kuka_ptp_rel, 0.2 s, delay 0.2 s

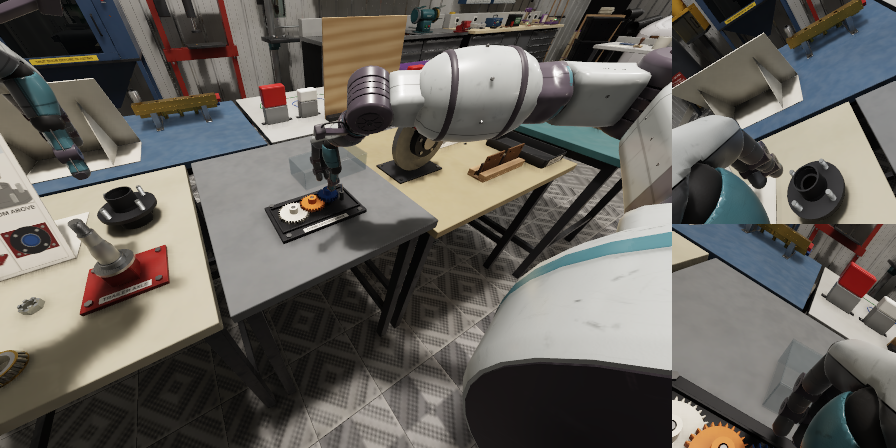R joints -4 96 39 128 60 -66 66, 646 -424 94, 4 2 -100, 96 -26 3, 33, tips 21 31 153, 30 84 155, 5 85 154. L joints 127 27 -68 100 59 -98 65, 798 -5 262, 0 0 -100, -100 0 0, 119, tips 22 14 152, 30 -130 154, 6 -130 154. Torso joints 290. Base. Camera 234 -58 444, 52 -51 -68, -70 -72 0

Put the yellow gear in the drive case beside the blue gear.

R: PTP_REL {A1 -1.65, A2 3.39, A3 0.24, A4 -5.68, A5 0.70, A6 0.10, A7 3.10}
R: GRIP(34.8)
L: PTP_REL {A1 0.04, A2 0.01, A3 0.02, A4 0.06, A5 0.02, A6 -0.05, A7 0.04}
